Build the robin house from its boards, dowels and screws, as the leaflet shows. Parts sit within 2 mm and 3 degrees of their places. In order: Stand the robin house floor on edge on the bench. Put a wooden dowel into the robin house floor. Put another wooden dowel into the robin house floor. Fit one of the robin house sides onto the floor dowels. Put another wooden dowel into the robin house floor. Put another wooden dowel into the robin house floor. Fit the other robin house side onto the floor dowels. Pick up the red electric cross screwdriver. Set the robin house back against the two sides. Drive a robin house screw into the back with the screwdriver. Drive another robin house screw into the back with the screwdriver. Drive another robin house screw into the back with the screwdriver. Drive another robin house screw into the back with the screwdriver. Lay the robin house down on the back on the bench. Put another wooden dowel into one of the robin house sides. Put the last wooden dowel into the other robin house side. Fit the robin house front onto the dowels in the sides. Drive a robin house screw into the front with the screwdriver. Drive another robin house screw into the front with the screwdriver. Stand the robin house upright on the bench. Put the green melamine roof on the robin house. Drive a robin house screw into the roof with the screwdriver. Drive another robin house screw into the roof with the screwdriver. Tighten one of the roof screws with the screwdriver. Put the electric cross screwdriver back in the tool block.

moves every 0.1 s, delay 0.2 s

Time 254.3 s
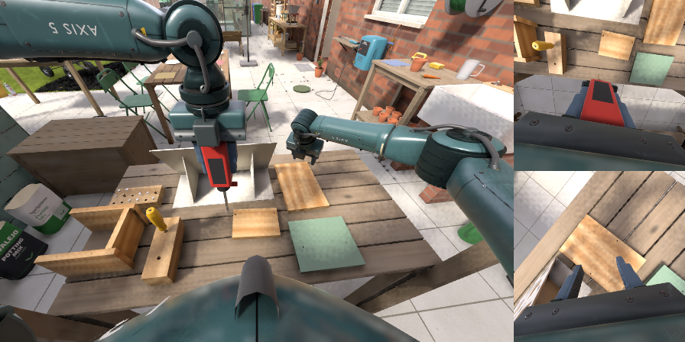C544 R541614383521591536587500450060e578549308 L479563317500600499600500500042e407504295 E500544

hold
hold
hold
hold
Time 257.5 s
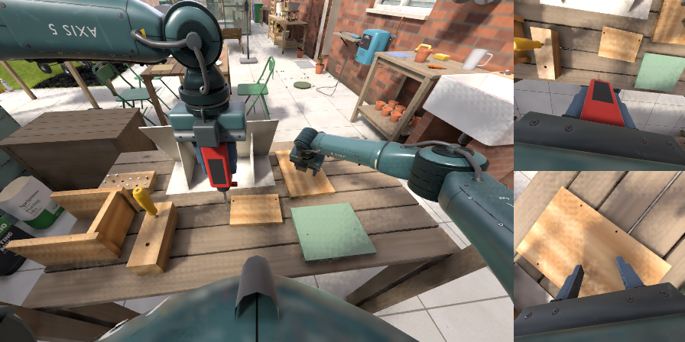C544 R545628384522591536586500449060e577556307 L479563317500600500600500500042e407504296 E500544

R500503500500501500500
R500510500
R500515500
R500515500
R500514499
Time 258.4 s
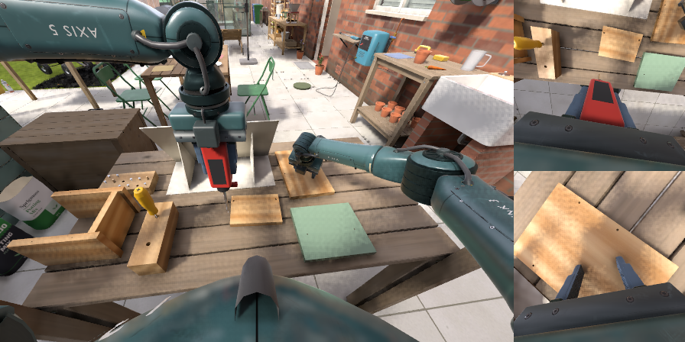C544 R545632385522590537586500448060e576558308 L479563318500600500600500500042e407504297 E500544

R526519501
R537520502499501500500 L502499503
R542520501
R545520500
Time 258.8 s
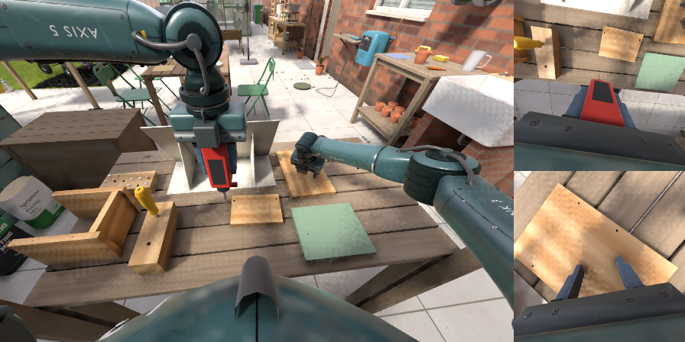C544 R548632385522590537586500449059e578558308 L480563318500600500600500500042e407504297 E500544

R546521500
R547521500499502500500
R547521499
R547521498
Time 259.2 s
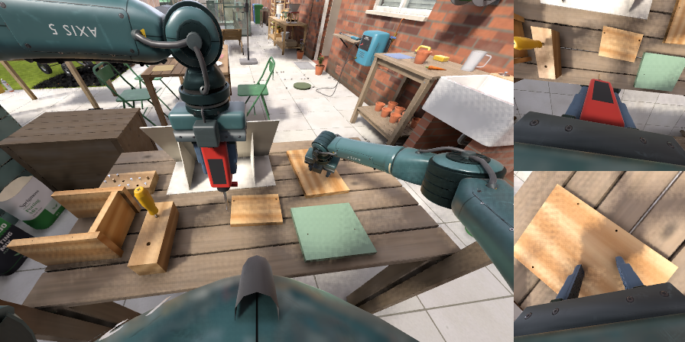C544 R562632387522590537586500448059e585558305 L480563318500600500600500500042e407504297 E500544

R546522498
R546522498
R545522497498502500500
R545522494
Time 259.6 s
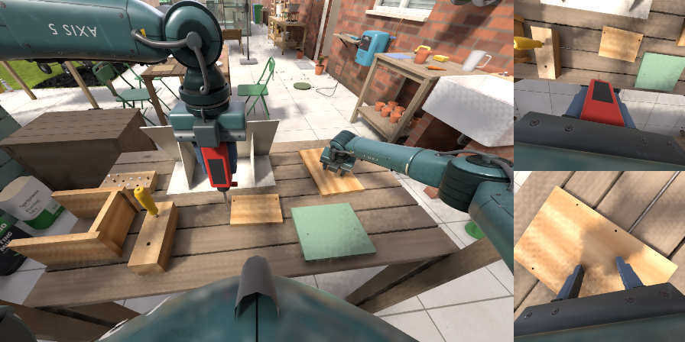C544 R576632389523590537585500447059e590557303 L480563318500600500600500500042e408504297 E500544

R545522490
R545522487
R541522485498502501500
R534523485
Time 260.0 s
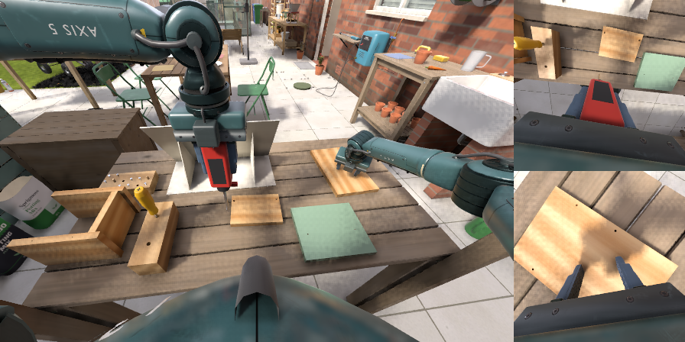C544 R591632388523590537585500447059e596557300 L480563318500600500600500500042e408504296 E500544

R526523487
R518523489
R513523491
hold
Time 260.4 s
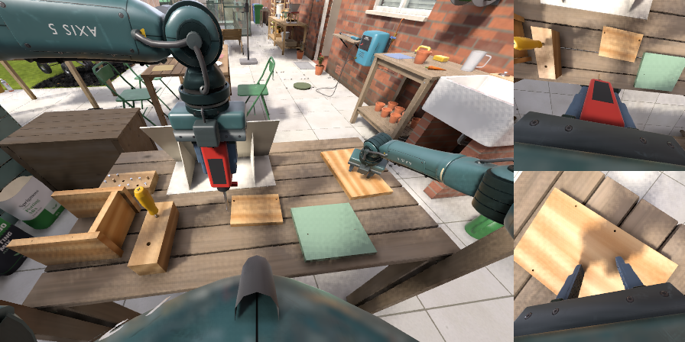C544 R601632386523590537584501446058e601557296 L480563318501600500600499500042e408504296 E500544

hold
R508523492498501501500
R504523491499501500500
R502523485500501500500
R504523475499502501500
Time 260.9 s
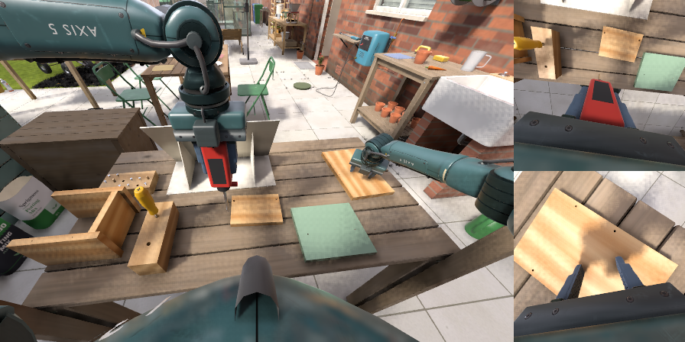C544 R602632385524589538584500446058e601557296 L480563318500600500600500500042e408504296 E500544

R506524465497503502500
R508524460496504503500
R509523458496504504500
R509524457
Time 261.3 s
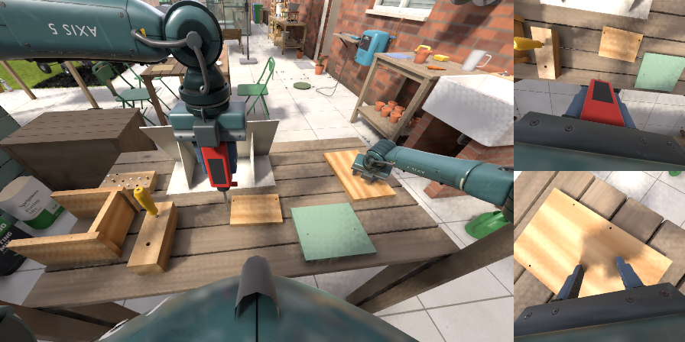C544 R602632378526587541584500445059e607555291 L480563318500600500600500500042e407504296 E500544

R509524456496503503500
R508524455496503503500
R507524454
R507524454
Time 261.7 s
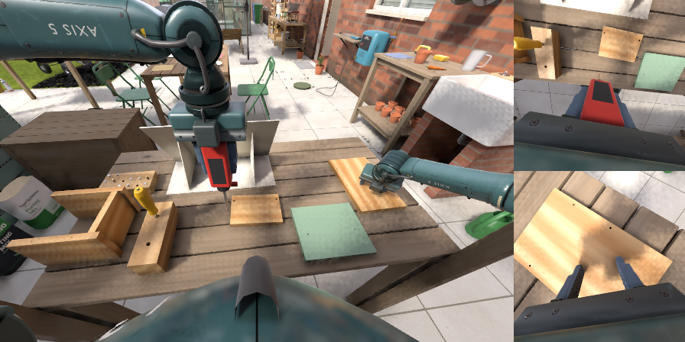C544 R604632365527587540582501443059e616553281 L480563318500600500600500500042e408504296 E500544

R507523454
R507523454495503503500
R506523453
R506523453
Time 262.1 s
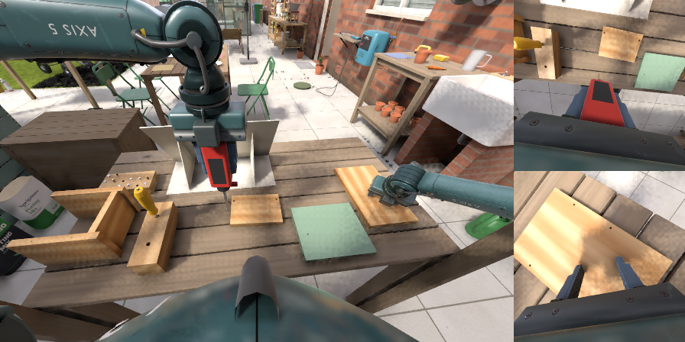C544 R606632351527587540582501443059e623551271 L480563318500600500600500500042e407504296 E500544

R506523453
R507523454
R506523454
R506522454
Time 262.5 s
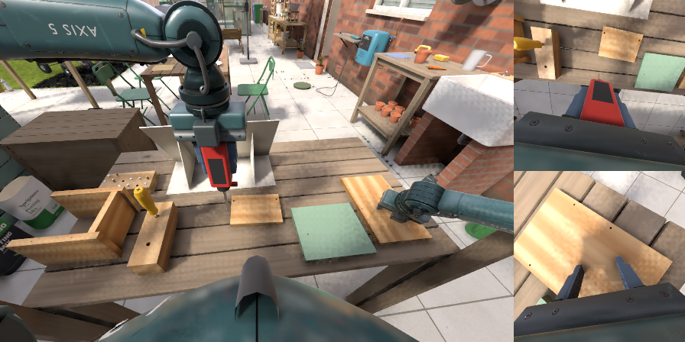C544 R608632336527587540581501442059e628549260 L480563318500600500600500500042e408504296 E500544

R506522456
R506522459
R505521464
R504521470
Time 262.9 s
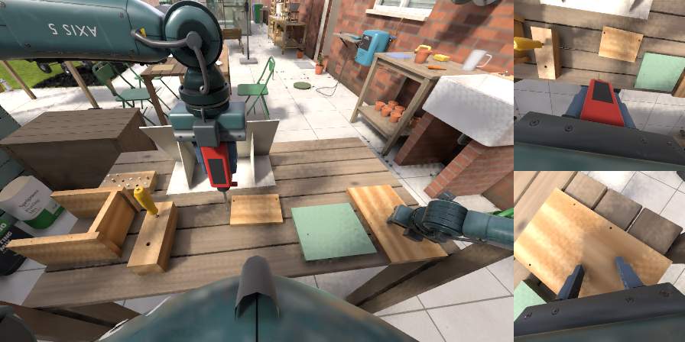C544 R609632323527587540581501442059e631546249 L480563317500600500600500500042e408504296 E500544

R503520478
hold
R502520487
hold
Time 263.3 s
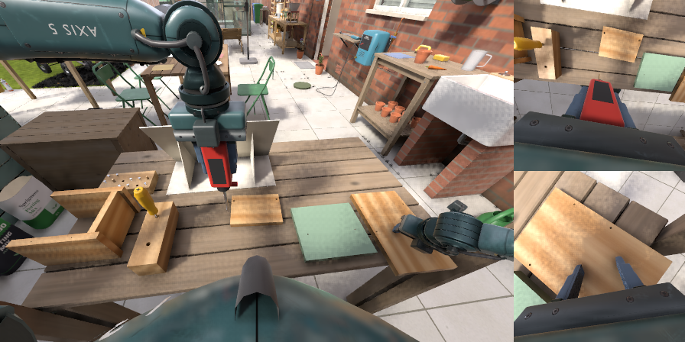C544 R610632317527588540581501442059e632544243 L480563317500600500600500500042e408504296 E500544

hold
R501519489497502502500
R500519492499501501500
R499519491499501501500
R500519487
R500519484
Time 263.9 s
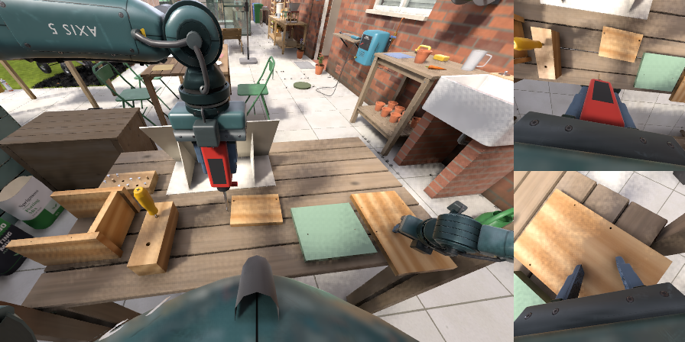C544 R610632317529586542581501442059e632544244 L480563317500600500600500500042e408504296 E500544

R501519482496501503500
R501519483
R501519487
hold
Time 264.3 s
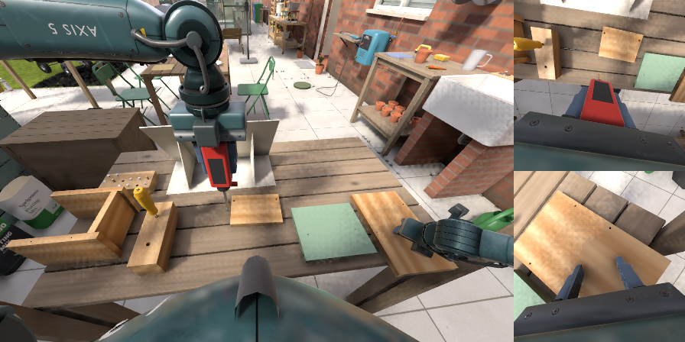C544 R610632315530585543582501442059e633543242 L480563317500600500600500500042e408504296 E500544

hold
hold
R500509494497501502500
R499500497500501501500
R498494499501500501500
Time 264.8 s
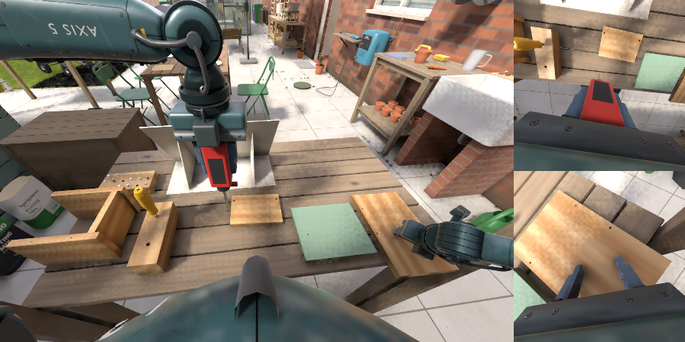C544 R610632315529585544582501443059e633543242 L480563317500600500600500500042e407504296 E500544

R498488499502500504490
R498478498505499509500
R498471495508498514500
R497466492512497519500
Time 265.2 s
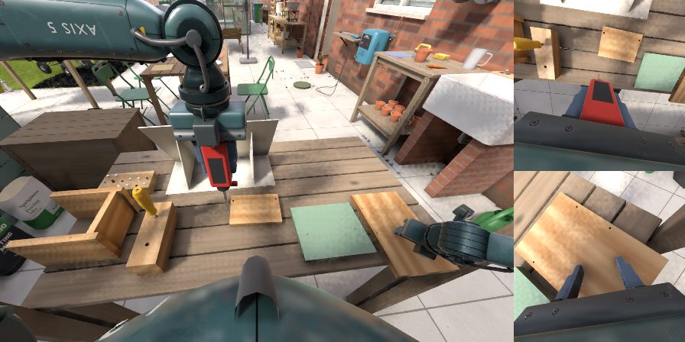C544 R608629314528585545582503442056e632542239 L479562317500600500600500500042e407504295 E500544

R497465488514497523500
R497472481513498525500
R498482476511498524500
R500492478509499520500 L500500500
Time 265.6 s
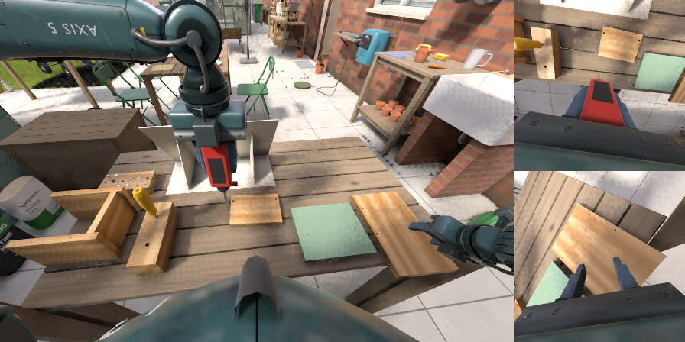C544 R607616311504581558579533448050e630531220 L479563317500600500600500500042e407504296 E500544

R501500482506501515500e494466511
R500505484504501513500e498472524
R501507485504501512500e500480525
R500509482504501513500e501492519
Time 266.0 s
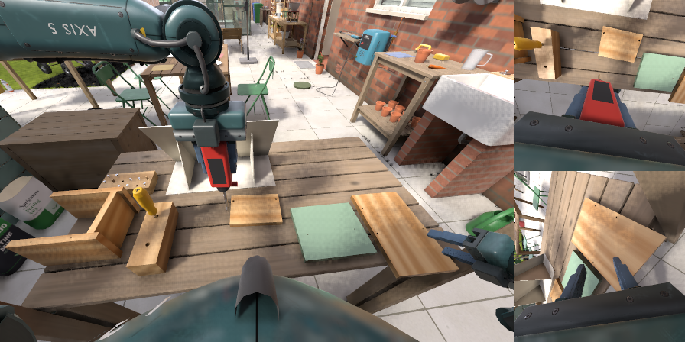C544 R607611301481572567565560454050e626516214 L479563317500600500600500500042e407504296 E500544

R500517479506504518500
R500525478510507522500
R500529482515510523500
R501529488519512521500
